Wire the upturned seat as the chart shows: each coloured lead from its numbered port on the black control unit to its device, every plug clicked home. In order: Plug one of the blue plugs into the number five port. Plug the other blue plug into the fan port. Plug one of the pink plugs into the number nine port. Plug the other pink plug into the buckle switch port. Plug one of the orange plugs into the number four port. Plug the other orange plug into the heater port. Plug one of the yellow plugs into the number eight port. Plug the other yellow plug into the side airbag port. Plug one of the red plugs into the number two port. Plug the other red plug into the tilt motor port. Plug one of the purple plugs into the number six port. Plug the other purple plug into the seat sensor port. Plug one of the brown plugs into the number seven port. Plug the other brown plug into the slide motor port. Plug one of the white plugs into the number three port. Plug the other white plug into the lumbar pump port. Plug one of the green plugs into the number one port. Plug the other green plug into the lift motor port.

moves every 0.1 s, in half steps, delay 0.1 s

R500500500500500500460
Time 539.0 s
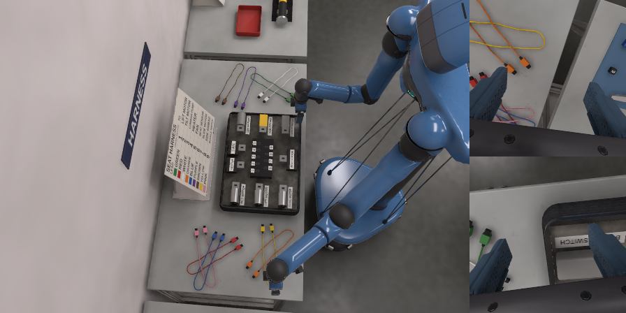C566 R562964513500600500501500400094e640923514 L524933309500600500501500400094e586883359

R492490502496490504460 L498506514496512500500
R478476509488474510460 L495516534492530500500
R463458517483456519500 L496528558488550498500
R453444526479442529500 L500534578482568499500
R451434532483436537500 L507532592480576497500
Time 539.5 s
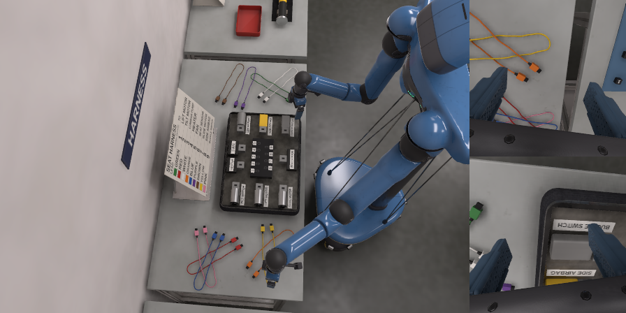C566 R554955516488598486532491406094e636923515 L524939320499600491465491407094e590895370

R455428537489434542500 L517528596480578495500
R461424541495434546460 L527520595478578495500
R465420543502438550460 L537514593478578493500
R471418545508440552470 L549506590478576491500
R478418549514442554500 L559498588476576489500
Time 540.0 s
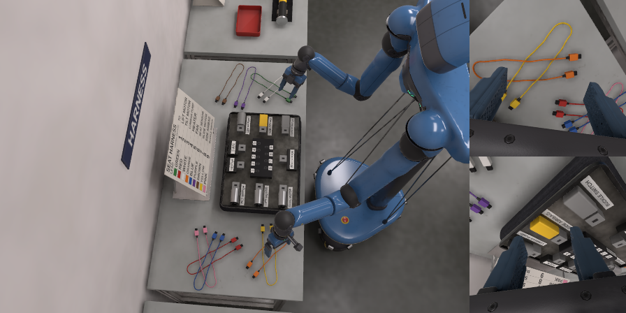C566 R544934528461586467581515443046e631922520 L532944347491596473411480459094e607914391

R484418551520446555500 L567490584474576487500
R492418550526450555500 L575480580474574485500
R497428544526458549500 L582472573474572485500
R501442534523468537500 L588464565474570485500
R503464520515480524500 L582462551476562487500
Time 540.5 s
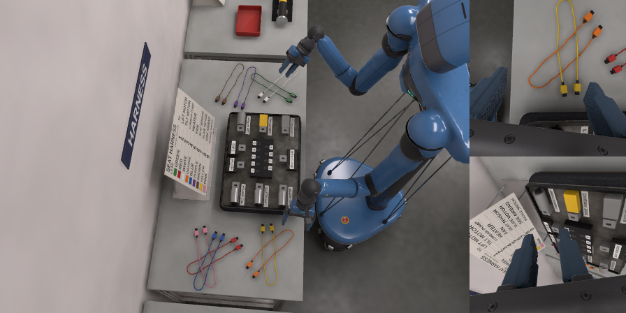C566 R541913541439570462578561488028e628921526 L553937368478589459406492532094e636923405

R500486506506492510500 L567468536480548489500
L541480519488528490500
L514492506496510496500
hold
hold
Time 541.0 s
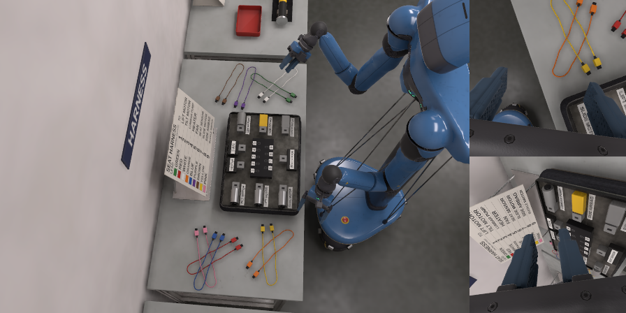C566 R541911541438568462576565493028e628921526 L563932373473586456416501555094e647923407

hold
hold
R504498500 L502500500
R504498500
hold
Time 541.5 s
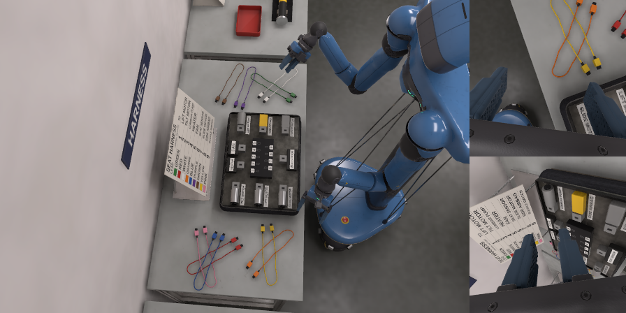C566 R542911541438568462576565492028e628921526 L563932373473586456416501554094e647923407

hold
hold
R500494502 L500494500
R500484502e500486500 L500484500e498486500
R500480500e502476498 L500478500e502476500
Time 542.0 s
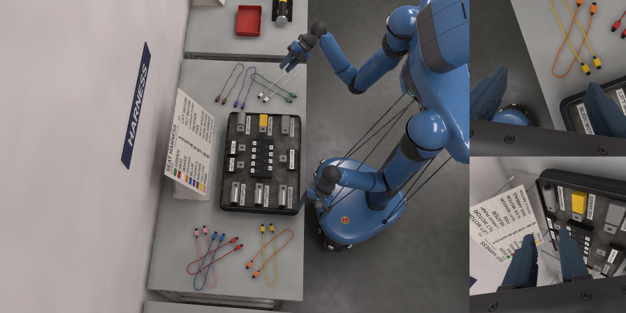C566 R542910542438568462576565492028e628920527 L563931373473586456416501554094e647922407

R502486500e504482498 L500486500e502480500
L502496500
R500498500
hold
hold
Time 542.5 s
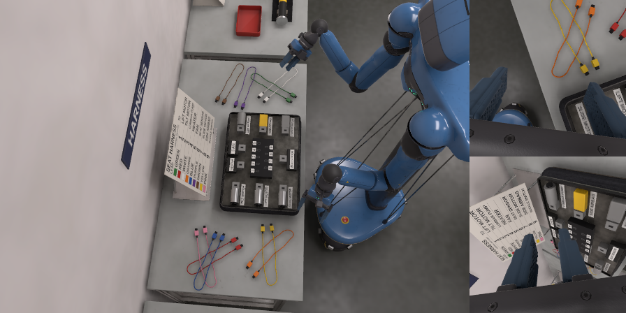C566 R542908542438568462576565492028e628918526 L563929373473586456416501554094e647920407

hold
B501501499
B506504498
B512509495
B518514492
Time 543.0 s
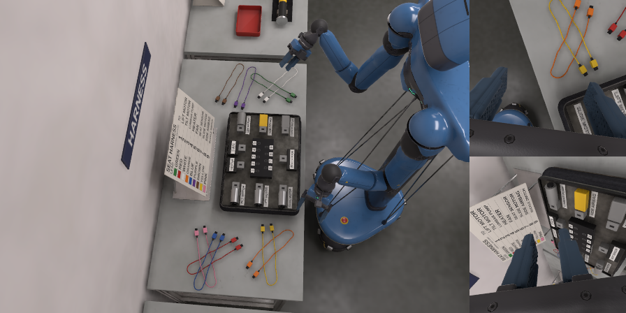C566 R541908541437568462575565492028e626918525 L561928373472585456416501555094e644920405

L492504494500500498500 B523519490
B528522489
L496504496 B532525487
B535527485
R500500500 B536528484
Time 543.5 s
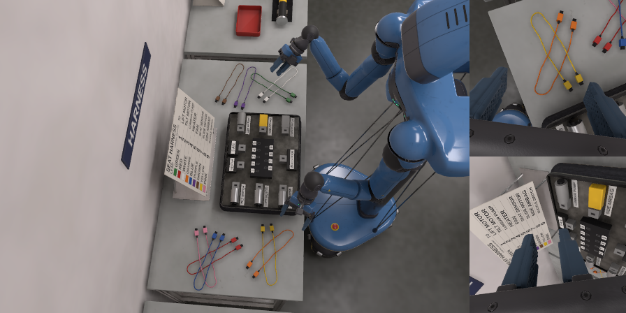C566 R528908534436568466575565488028e613918514 L540929365471586458419501559094e625920393

B537528484
B537529485
B536528485
B534526486
B530523487
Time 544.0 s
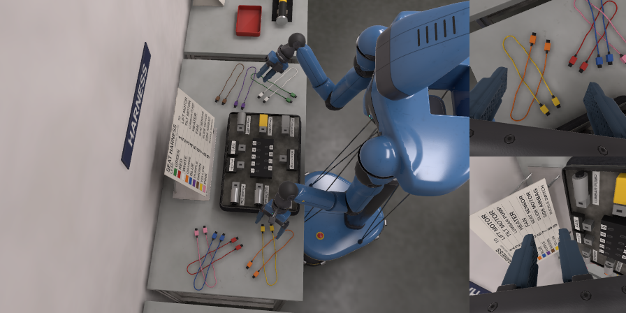C566 R511908526434568469574565484028e596918501 L514929357468586459423502563094e601920381

B526520489
B521516491
B515512494
B509508496
hold
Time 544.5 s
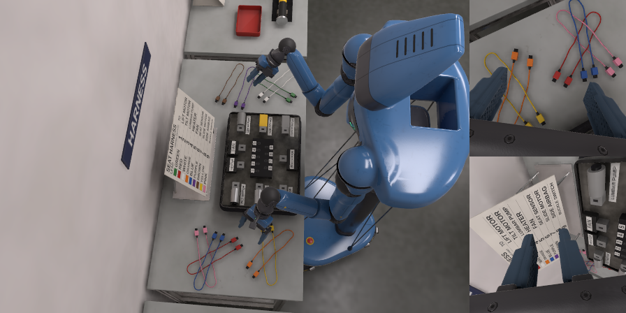C566 R503908523433569471574565482028e587918495 L500929353467586460425502566094e588920374

hold
hold
hold
hold
hold
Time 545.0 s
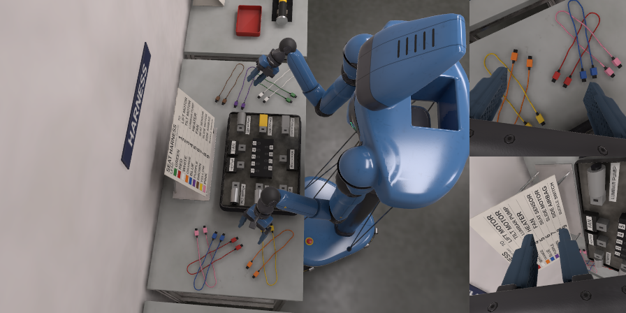C566 R504908523433568471574565482028e587918495 L501929354467586460425501566094e588920374

hold
hold
hold
hold
B500501499
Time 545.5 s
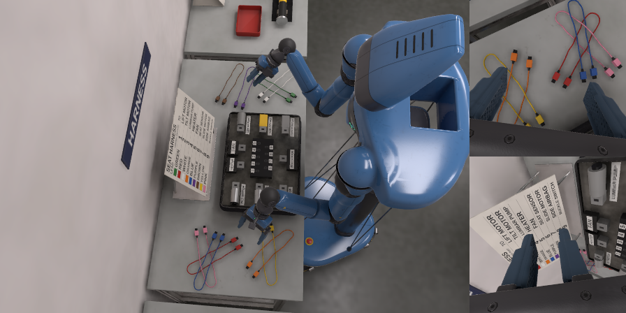C566 R504908523433568471574565482028e587918495 L501929353467586460425502566094e588920374

B500508493
B501520484
B501532474
B501542467
B502548462
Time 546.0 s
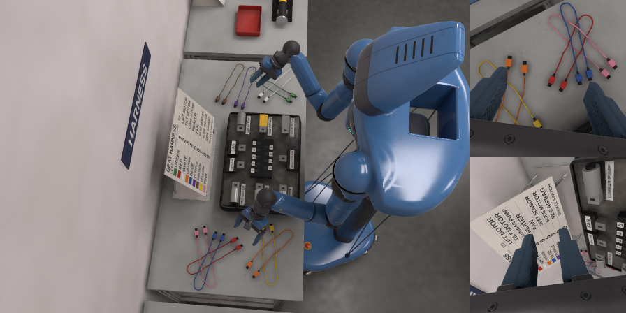C566 R509908519431568476572565476028e590918484 L494928350464585462430502571094e582920363

B503549460
B502546462
B501539468
B501529475
B501517485
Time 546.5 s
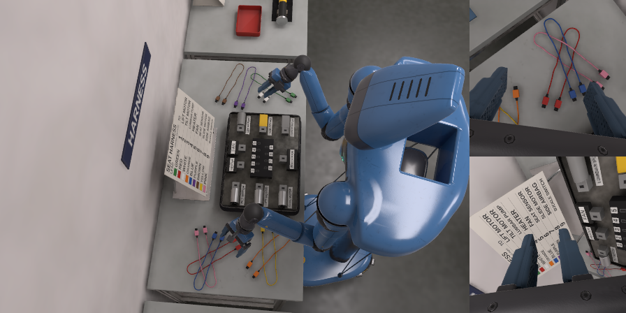C566 R516908507429569486569565467028e593918464 L479929342460586468440501580094e570920345

hold
hold
L498510510512486512460 B500500500
L491526510524468522460
L487536505536454520460
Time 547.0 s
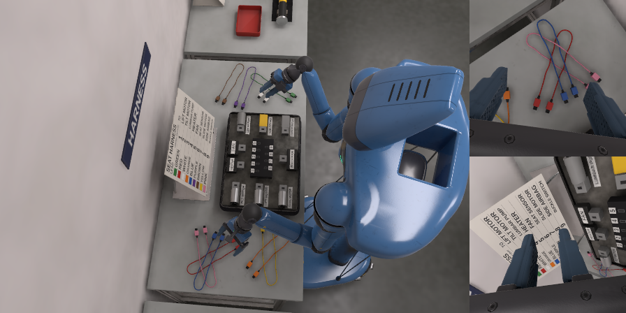C566 R518908508428568486568565466028e593918463 L478931344456585471432489572094e572920344

L485542506546444511500
L484540509549438504500
L486536512549436497460
L490534513547434494463
L492532512544434491500
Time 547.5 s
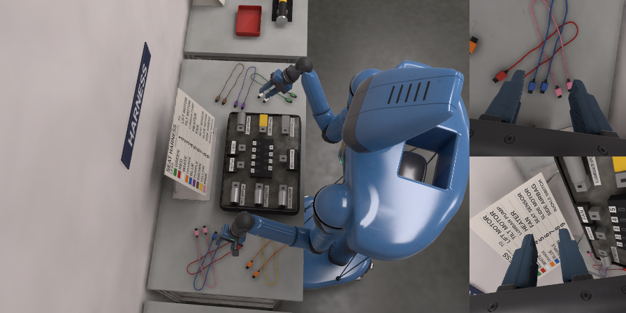C566 R517908507428568486568565466028e593918463 L474943346466593487406467511041e566920345

L491530510543432489500
L490528508541432485500
L490528506540432481500
L490528506539432480500
L490528508536430477500
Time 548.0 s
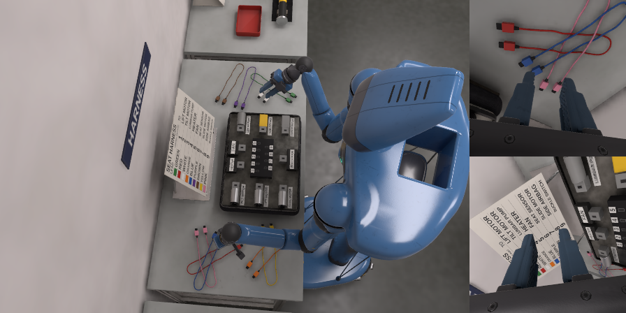C566 R517908507428568486568565466028e593918463 L471951349483598509419491442033e556919345

L491526510532430474500
L491524510532432472500
L492526508530432468500
L492526508529434464500
L490526508528434463500
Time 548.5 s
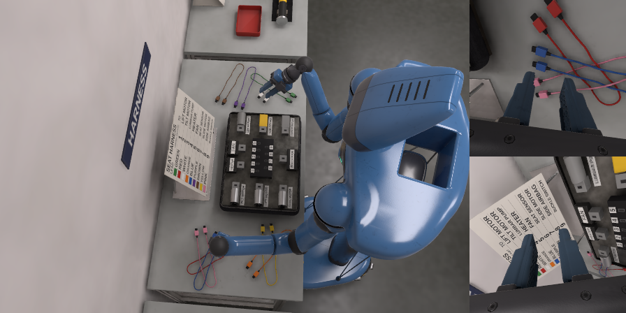C566 R517908507428568486568565466028e593918463 L468958351499595532475531408033e547918342

L490526508524434460500
L490526508523436456500
L490528508522438454500
L492530508519440451500
L492530508517442447500
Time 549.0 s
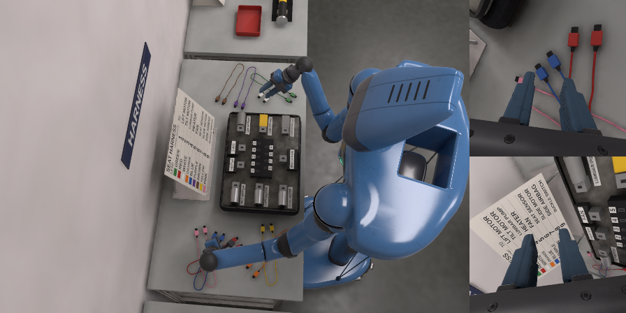C566 R517908507428568486568565466028e593918463 L466966354510584553541545420033e539916339

L492530508516444444500
L492530506510450440500
L493530505506458437500
L497528503501472445500
L498526501499484461500
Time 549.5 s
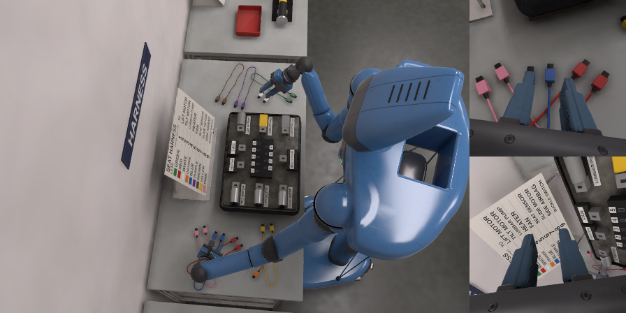C566 R517908507428568486568565466028e593918463 L464975355527567569590509457033e520907333

L500514500498494479500
hold
L503500501
L503500501501500502500
hold
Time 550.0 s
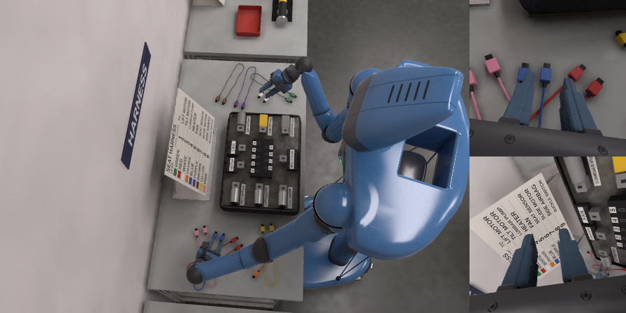C566 R517908507428568486568565466028e593918463 L464977356531565570591500459033e515903332

L500502500498500501496
L505516511490500502500
L512530523483500505500
L517536530479498507500
L516534528481498506500
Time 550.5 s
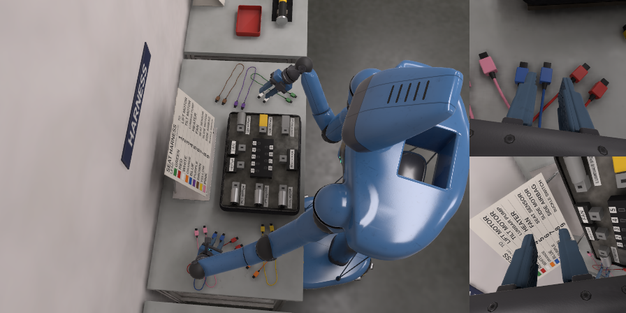C566 R517908507428568486568565466028e593918463 L466982360529573562592498460029e521908337

L514532523488500503500
L509530516496500502500
L503524507
L498516501500500500471
hold
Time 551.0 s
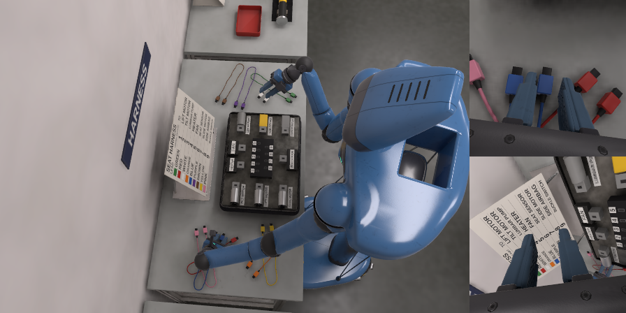C566 R517908507428568486568565466028e593918463 L468990363528576558592497460029e522908339

hold
hold
L503500501
hold
L500494500
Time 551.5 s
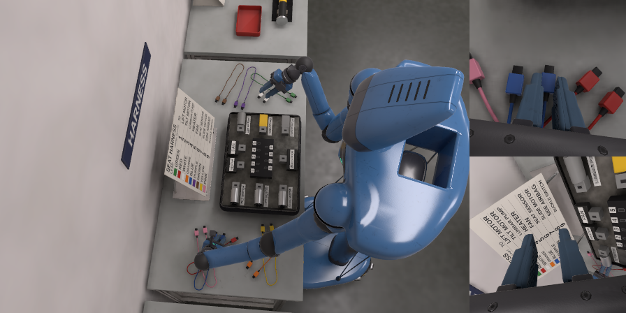C566 R517908507428568486568565466028e593918463 L468990364528577558592498460017e522908339

L502468499505506502500
L504442500511510506500
L502428499514510518500
L501422497512508530500
L503418497511506537500
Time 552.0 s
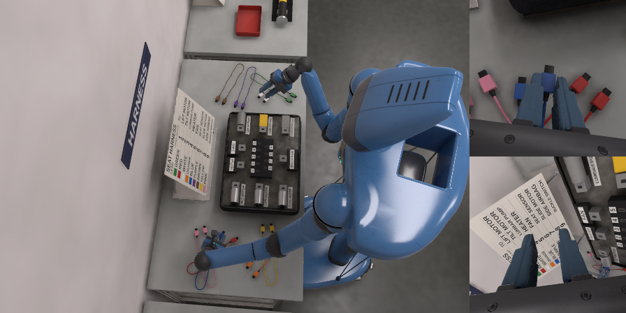C566 R517908507428568486568565466028e593918463 L468975363521575562588513454017e533913339

L504412498510504546500
L506406500510500554500
L510392498511500558500
L513370495514506561500
L515354494516512565500
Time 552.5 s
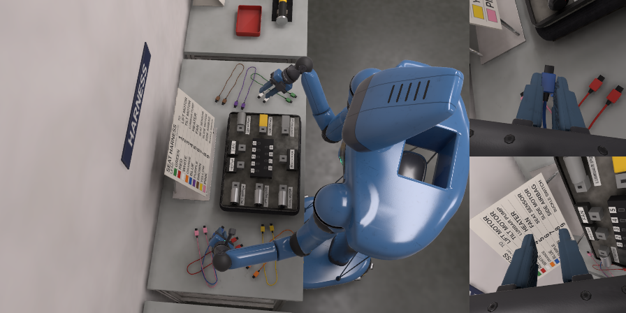C566 R517908507428568486568565466028e593918463 L470946362485570569568559455017e555919342

L516348496516518565500
L516348496511522565500
L515346494508526566500
L515348494502530568500
L515348494499530572500
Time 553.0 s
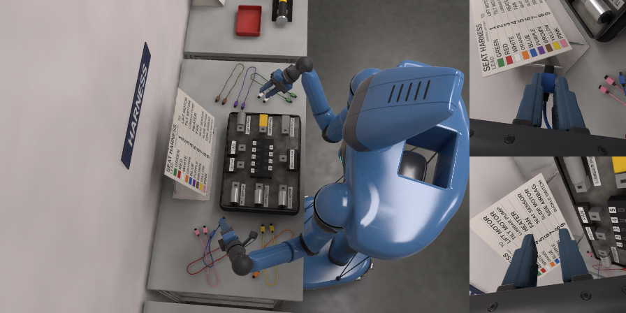C566 R517908507428568486568565466028e593918463 L475904361464547580509588453017e557919341

L515348494494532574500
L515348494490532576500
L513350495486530575500
L511352495481530575500
L509352496477530575500
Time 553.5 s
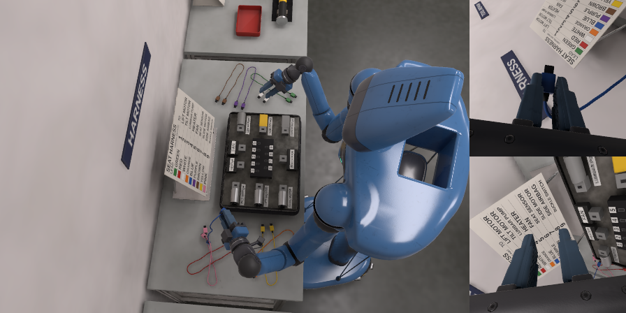C566 R517908507428568486568565466028e593918463 L479863359462531587439562451017e537913328

L507352497473530572500
L506354498471524566500
L504358498469514561500
L504374498474506552500
L506404500481502538500
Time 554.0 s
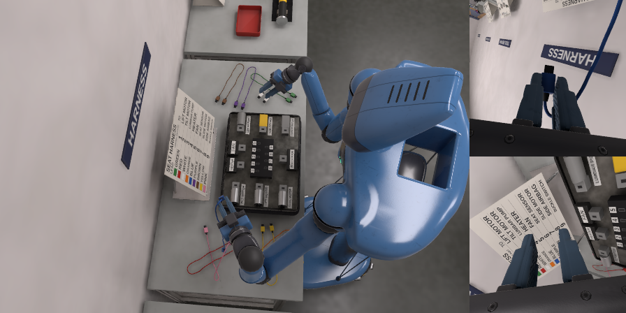C566 R517908507428568486568565466028e593918463 L480825358459532585410502456017e505886309

L504438500488500522500
L503470501496500510500
hold
hold
hold
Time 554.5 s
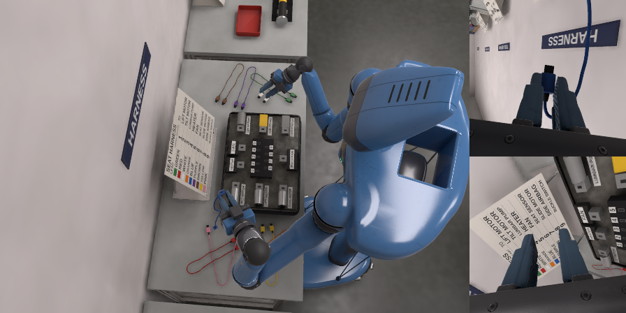C566 R517908507428568486568565466028e593918463 L481817358456532584411490456017e500877305

hold
hold
hold
hold
hold
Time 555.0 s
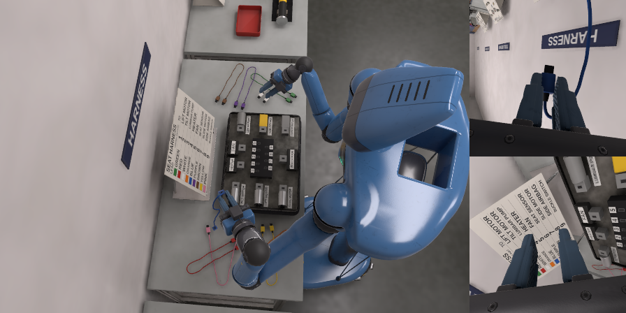C566 R517908507428568486568565466028e593918463 L481817358456532584411491456017e500878305

hold
hold
hold
hold
hold
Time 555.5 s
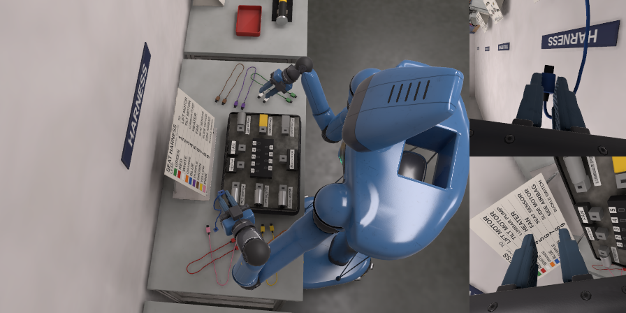C566 R517908507428568486568565466028e593918463 L480817358456532584411491456017e500878305

hold
hold
hold
hold
hold
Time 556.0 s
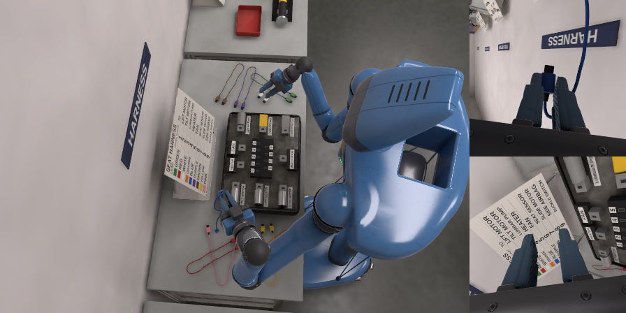C566 R517908507428568486568565466028e593918463 L480817358456532584411491456017e500878305

hold
hold
hold
hold
hold
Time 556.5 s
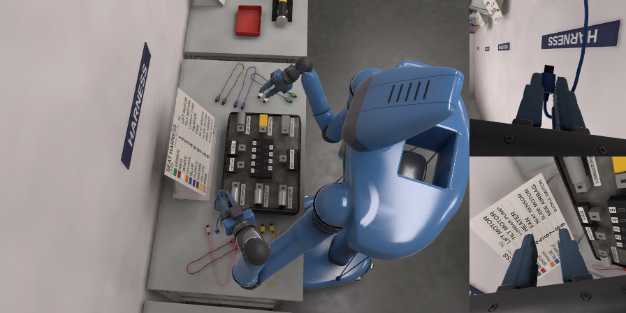C566 R517908507428568486568565466028e593918463 L480817358456532584411491456017e500878305

hold
hold
hold
hold
hold
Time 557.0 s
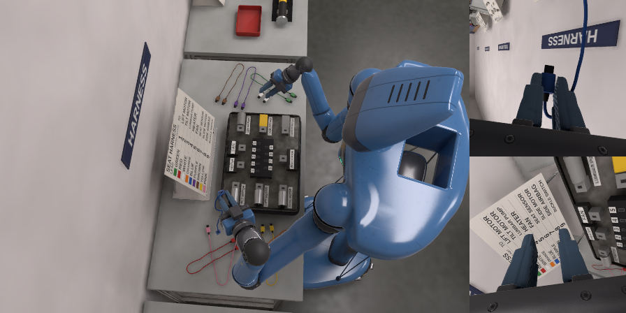C566 R517908507428568486568565466028e593918463 L480817358456532584411491456017e500878305

hold
hold
hold
hold
hold
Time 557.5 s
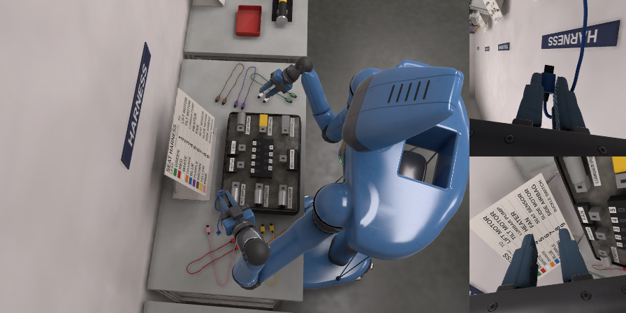C566 R517908507428568486568565466028e593918463 L480817358456532584411491456017e500878305

hold
hold
hold
hold
hold
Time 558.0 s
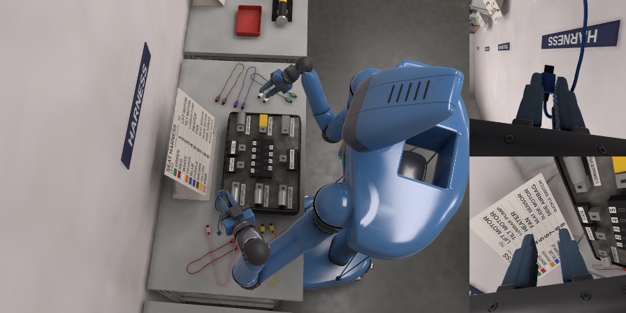C566 R517908507428568486568565466028e593918463 L480817358456532584411491456017e500878305

hold
hold
hold
hold
hold
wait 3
